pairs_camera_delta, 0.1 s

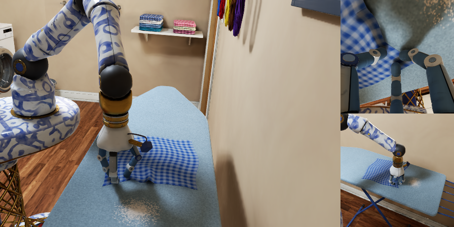R -138 159 789, -7 92 39, -86 14 -48, 22, tips 0 -28 145, 13 5 144, -14 5 144. Camera 1358, 7 -92 -39

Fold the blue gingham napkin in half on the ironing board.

position x=+0 y=+0 z=+1 grip=+12 thumb thumb_x=+0 thumb_y=+4 thumb_z=+2 index index_x=+8 index_y=+7 index_z=+3 middle middle_x=-7 middle_y=+7 middle_z=+2
